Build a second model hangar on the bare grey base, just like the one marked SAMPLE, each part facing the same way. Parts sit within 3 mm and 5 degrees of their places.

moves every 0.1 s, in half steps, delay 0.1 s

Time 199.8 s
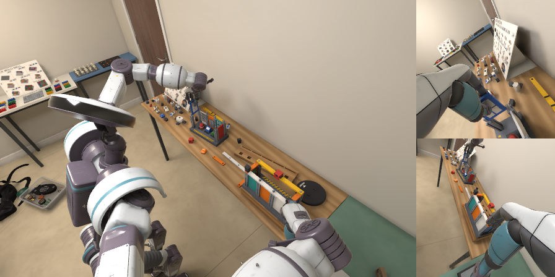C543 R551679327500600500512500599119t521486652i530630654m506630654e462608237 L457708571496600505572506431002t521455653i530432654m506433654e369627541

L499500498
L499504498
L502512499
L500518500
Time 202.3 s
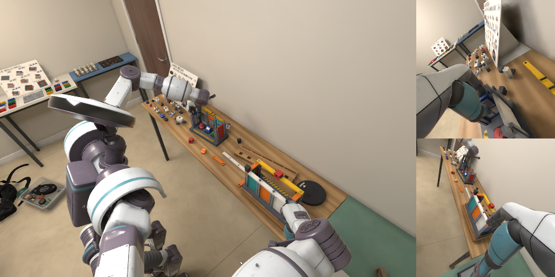C543 R551679327500600500512500599119t521486652i530630654m506630654e462609237 L457736572494600503569506428003t521455653i530432654m506433655e375638543

Lt500498500i500501500m500501500
Lt500501500i500499500m500499500
hold
Lt500501500i500499500m500499500
Li500499500m500499500
Lt500503500i500497500m500497500
Lt500507500i500493500m500491500
Lt500507500i500492500m500490500
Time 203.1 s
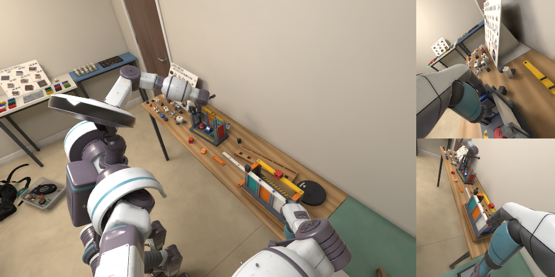C543 R551679327500600500512500599119t521486652i530630654m506630654e462609237 L457736572494600503569506428011t521459653i530428654m506428654e375638543

Lt500504500i500494500
hold
hold
L500498500i500499500
L500482500
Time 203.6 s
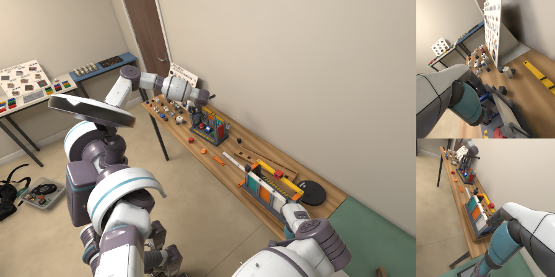C543 R551679327500600500512500599119t521486652i530630654m506630654e462609237 L457736572494600503569506428022t521463653i530422654m506421655e375638543

L500464500
L500450500e493476499
L499446498e491468495
L501448497e492476497
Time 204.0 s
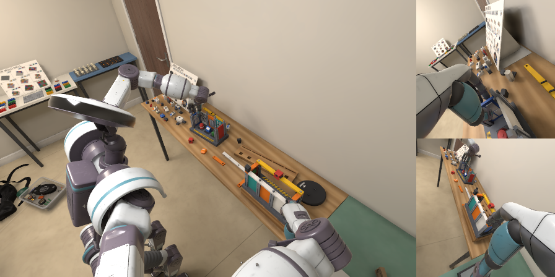C543 R551679327500600500512500599119t521486652i530630654m506630654e462608237 L457730572494600503569506428022t521463653i530421654m506421655e373636542

L499462498501500502500e495486498
L501476502
hold
hold
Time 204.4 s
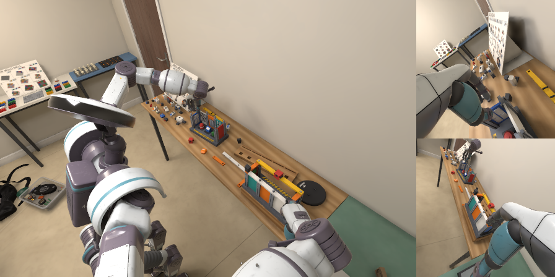C543 R551679327500600500512500599119t521486652i530630654m506630654e462609237 L457721571494600503569506428022t521463653i530421654m506421655e372631542

hold
hold
Lt500505501i499492502m500504497
Lt499520503i497477504m501518482
Lt500533502i494461501m502522462
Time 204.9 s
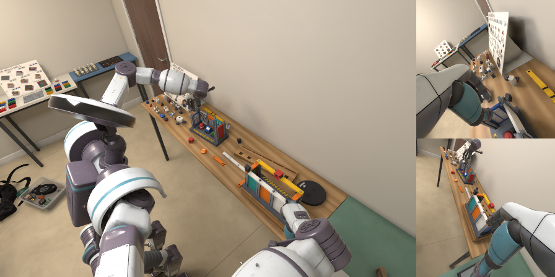C543 R551679327500600500512500599119t521486652i530630654m506630654e462609237 L457721571494600503569507428024t521464654i530419655m506422654e372631542

Lt500542497i493461496m502518451
Lt501531496i495474495m502506461
hold
Lm500500492
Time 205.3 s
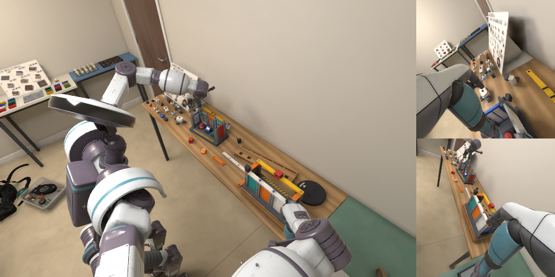C543 R551679327500600500512500599119t521486652i530630654m506630654e462609237 L457721572494600503569507428082t521511653i522372653m508445598e372631542

hold
Lt500501500
hold
hold
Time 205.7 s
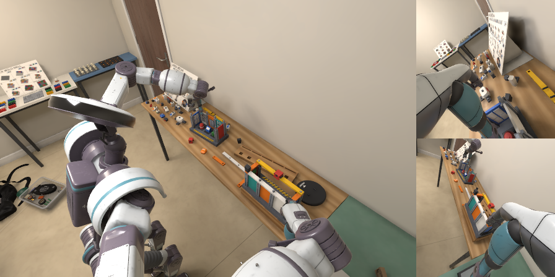C543 R551679327500600500512500599119t521486652i530630654m506630654e462609237 L457721572494600503569507428085t522514652i522371653m508446593e372631542

hold
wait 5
L505480487500504500500t500496501i500505501
L515462469500510500500i500507502
L532466443500520500500t500496501i500503501e515476494
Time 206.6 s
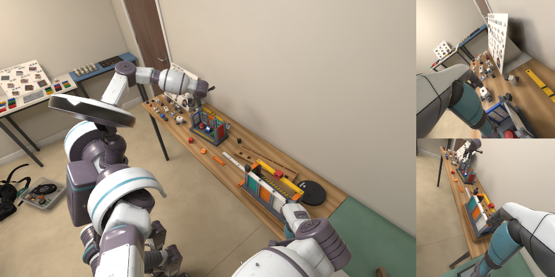C543 R551679328500600500512500599119t521486652i530630654m506630654e462609237 L458717569494600503567506426080t522511652i522375654m508446593e371630542

L546484416500528500500e525482493
L554494403498532501500e532484493
L553498402498534501500e540488491
L554496404497534499500e544488490
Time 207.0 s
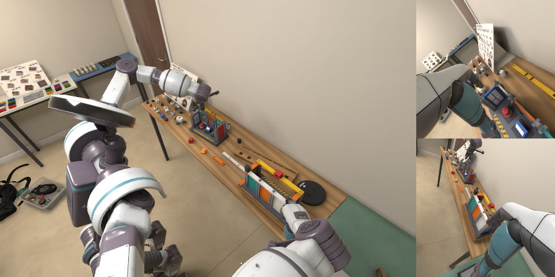C543 R551679327500600500512500599119t521486652i530630654m506630654e462609237 L469715549495600505548507413078t522509653i522375654m508446593e378626540

L551500401497534499500e545490489
L552498403497534499500e546486486
L553496402497534499500e550486485
L553496402497532499500e552488484
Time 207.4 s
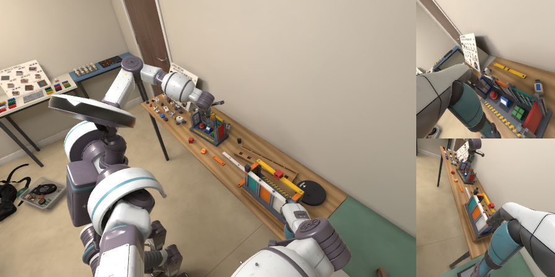C543 R551679327500600500512500599119t521486652i530630654m506630654e462609237 L480715528496600505525506403078t522509653i522375654m508446593e389623537

L553494402497532499500e554492483
L552500403497534499500e555492480
L552498403497534499500e556490478
L552496403497534499500e559492474
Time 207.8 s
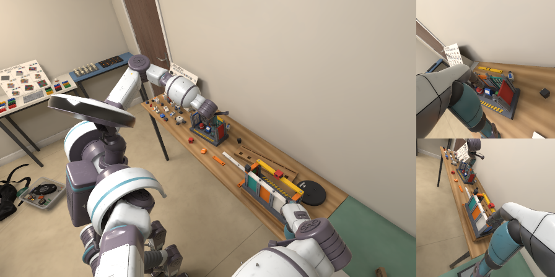C543 R551679327500600500512500599119t521486652i530630654m506630654e462608237 L491714510497600505503505400078t522509653i522375654m508446593e398622534

L553498402497534499500e559496474
L554498404497534499500e561494469
L554498404497534499500e560494467
L552496403497534499500e559496465
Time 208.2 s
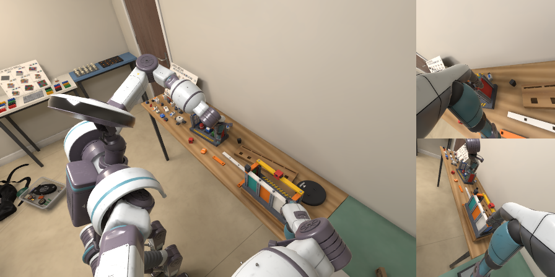C543 R551679327500600500512500599119t521486652i530630654m506630654e462608237 L502713489498600505478504403078t522509653i522375654m508446593e411620528

L552496403497534499500e555496467
L552496403497534499500e557500464
L553498402497534499500e556500463
L554500404497534499500e555502461
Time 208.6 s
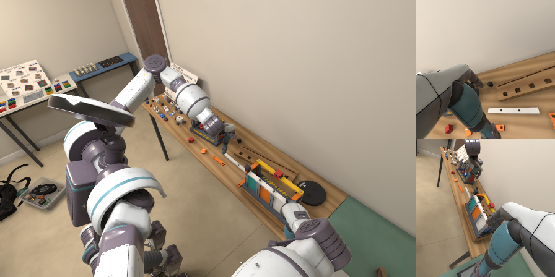C543 R551679327500600500512500599119t521486652i530630654m506630654e462608237 L515713465499600504452503413078t522509653i522375654m508446593e428619517

L555502406497534497500e552504460
L550516410497532497500e551514462
L545536419499528498500e552524464
L537556436499524498500e549538468
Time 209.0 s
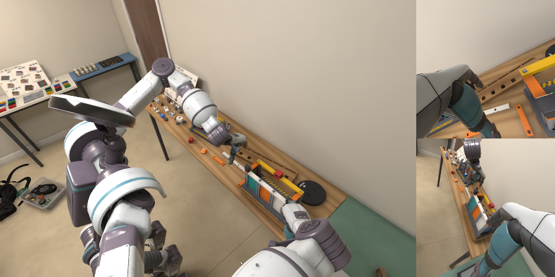C543 R551679327500600500512500599119t521486652i530630654m506630654e462609237 L525715448500600504434503425078t522509653i522375654m508446593e437620511

L528576453497518499500e541550478
Re500500500 L517588475497510499500e529558487
L509592490e525558491
L502594499e518558496
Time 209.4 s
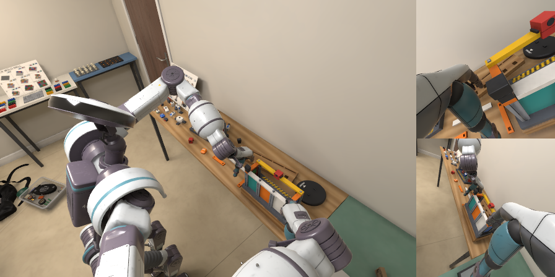C543 R551679327500600500512500599119t521486652i530630654m506630654e462608237 L530731439500600503426502433078t522509653i522375654m508446593e446629505

L499590503499500498500e509582507
L499580503e500594515
L499566503e500572509
L501536502
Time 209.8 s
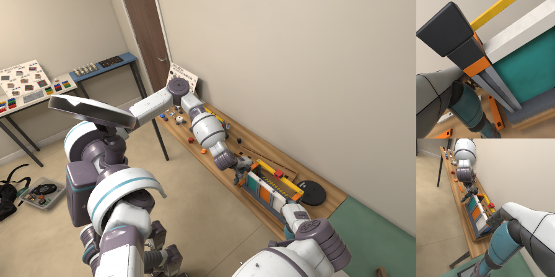C543 R551679327500600500512500599119t521486652i530630654m506630654e462609237 L530749439500600503426502433078t522509653i522375654m508446593e449646505

hold
hold
hold
L500514500
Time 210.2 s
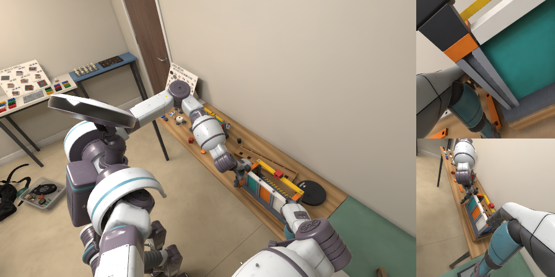C543 R551679327500600500512500599119t521486652i530630654m506630654e462608237 L530752439501600503426503433078t522509653i522375654m508446593e449650505

L503526501499500498500
L502532499
L502526499e497532503
L499518498e495528504
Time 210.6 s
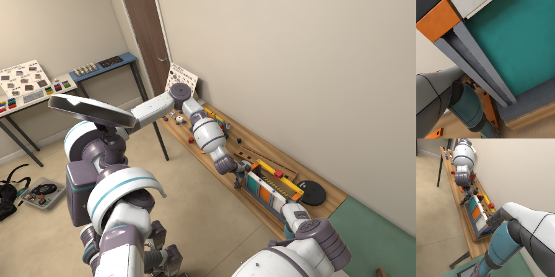C543 R551679327500600500512500599119t521486652i530630654m506630654e462608237 L531757439501600503426503433078t522509653i522375654m508446593e450653505

hold
hold
hold
L497500503
L496500506
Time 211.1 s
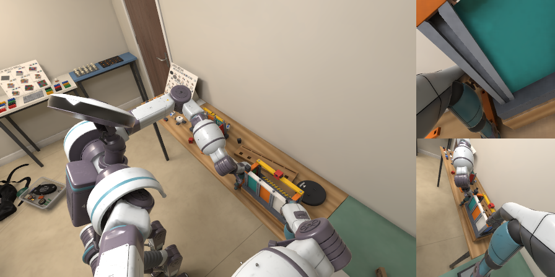C543 R551679327500600500512500599119t521486652i530630654m506630654e462608237 L530759439502600503426503433078t522509653i522375654m508446593e449657505

hold
hold
L498500501
hold
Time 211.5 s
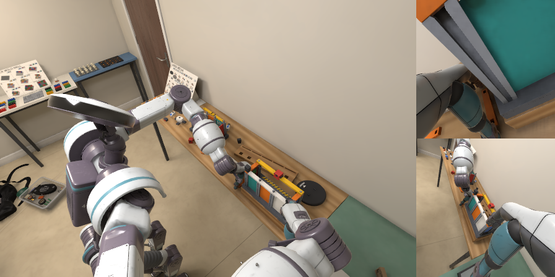C543 R551679327500600500512500599119t521486652i530630654m506630654e462608237 L530759440502600503426503433078t522509653i522375654m508446593e449657506

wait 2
Lt500496500i500505500
Lt500494500i500507500
hold
Lt499495500i499505500
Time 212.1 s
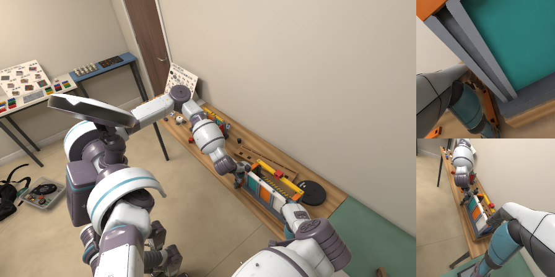C543 R551679327500600500512500599119t521486652i530630654m506630654e462608237 L530759440502600503426503433069t522503653i522382654m508446593e448657506

Lt499494500i499506500
Lt500494500i500506500
Lt500497501i500503501
Lt501493501i501506501m500500497
Lt501490501i501510501m500501496
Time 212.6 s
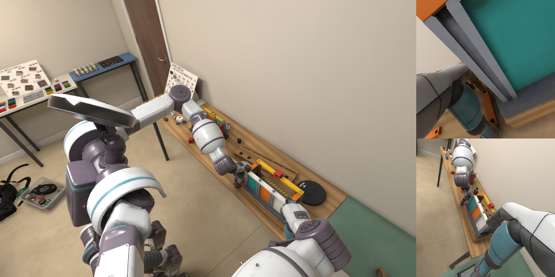C543 R551679327500600500512500599119t521486652i530630654m506630654e462608237 L530759440501600502426503433066t521502653i521384654m508446593e448657506

L500500500i501511501m500500496
L499488503t500489501m501500496
L497466508m501500496
L490450528m500500496e476462526
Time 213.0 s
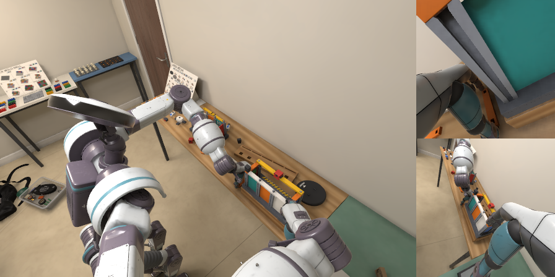C543 R551679327500600500512500599119t521486652i530630654m506630654e462608237 L530757440502600503426503433065t522501653i522385655m509446587e447655507

L481448556500498500500m500500496e457454543
L473450579e439456555
L471454589500496500500m500500496e433460556
L469460590e426464556
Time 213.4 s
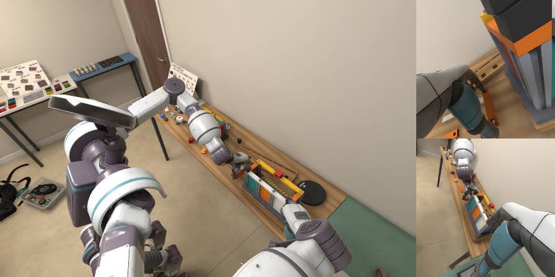C543 R551679327500600500512500599119t521486652i530630654m506630654e462608237 L525746453502600503427503432065t521501653i522385655m509446583e436646517

L471462589e425468552
L472458591500496500500m500499498e426466545
L469458590e424470542
L471458589e423468538
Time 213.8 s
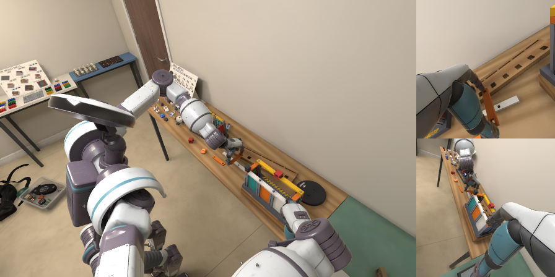C543 R551679327500600500512500599119t521486652i530630654m506630654e462609237 L520739470502600503428503430065t521501653i522385655m509446580e424641526

L469460590499496503500e420474537
L471458589e420474533
L471460589e422474527
L471458589500496500500e422476525
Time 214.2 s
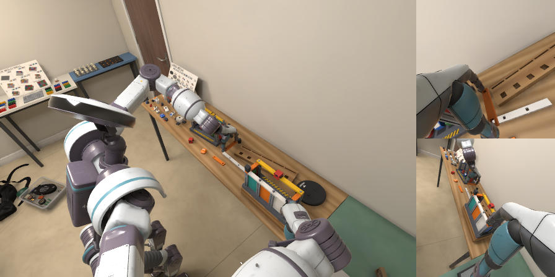C543 R551679327500600500512500599119t521486652i530630654m506630654e462609237 L513730489501600502430502429065t521501653i522385655m509445579e406635534

L469460590e423486523
L472458591500496500500e421482519
L472460591e426482515
L470462587500498500500e431492513
